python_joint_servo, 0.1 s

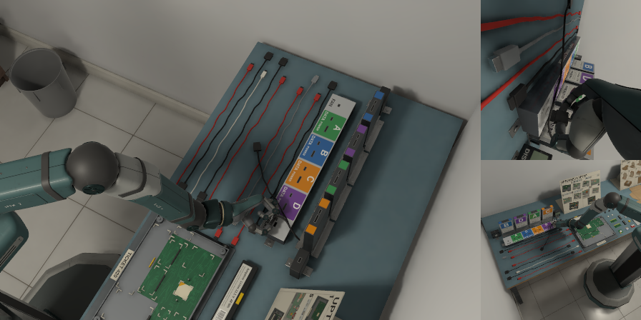R joints 47 76 87 -50 -67, 504 -518 58, 4 -85 -52, 100 1 6, 7, tips 13 31 106, 19 63 109, 7 45 63. Torso joints 768. Base. Camera 99 -795 1431, 34 30 -89, 55 -83 -7
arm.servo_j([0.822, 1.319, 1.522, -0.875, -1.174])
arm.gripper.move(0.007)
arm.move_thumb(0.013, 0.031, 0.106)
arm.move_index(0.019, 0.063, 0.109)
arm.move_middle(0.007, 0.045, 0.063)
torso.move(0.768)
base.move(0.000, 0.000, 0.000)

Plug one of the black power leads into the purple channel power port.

arm.servo_j([0.822, 1.318, 1.523, -0.875, -1.174])
arm.gripper.move(0.000)
arm.move_thumb(0.014, 0.039, 0.102)
arm.move_index(0.020, 0.052, 0.104)
base.move(-0.001, 0.000, 0.004)
